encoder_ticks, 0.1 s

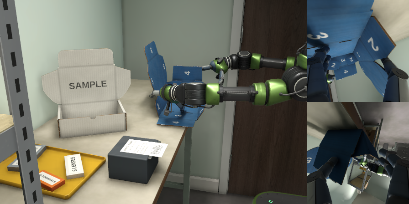R joints 9 -17 108 72 -31 163, 515 -116 880, 47 76 -45, -88 34 -33, 100, tips 0 -59 146, 12 58 146, -12 58 147. L joints 9 8 80 76 -40 152, 645 128 850, 33 -78 -53, 93 16 34, 122, tips 0 65 147, 12 -74 146, -12 -74 147. Torso joints 616. Base. Camera 371 1319 1279, 25 -91 -33, -96 -27 0
2145,1858,3278,2871,1694,3897,100,0,-59,146,12,58,146,-12,58,147,2154,2140,2959,2909,1590,3779,122,0,65,147,12,-74,146,-12,-74,147,616,0,0,2048

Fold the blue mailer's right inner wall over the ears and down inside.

2145,1860,3277,2868,1692,3901,99,0,-58,146,12,58,146,-12,58,147,2150,2133,2946,2951,1598,3715,126,0,62,147,12,-91,138,-12,-74,147,615,0,0,2048
